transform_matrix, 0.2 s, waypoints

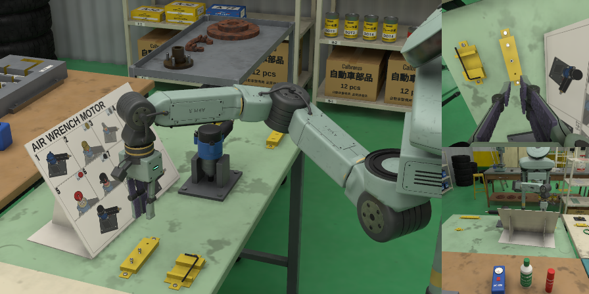R 770 4 104, -1 0 -100, 95 -30 -1, 18. Base. Camera 225 1184 905, 26 -85 -45, -96 -29 -1
matrix: 0.305 0.952 -0.013 0.770 0.952 -0.305 -0.001 0.004 -0.005 -0.012 -1.000 0.104; gripper: 0.018
base: 0.000 0.000 0.000

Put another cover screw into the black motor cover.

matrix: 0.223 0.975 -0.001 0.770 0.975 -0.223 0.001 0.035 0.000 -0.001 -1.000 0.066
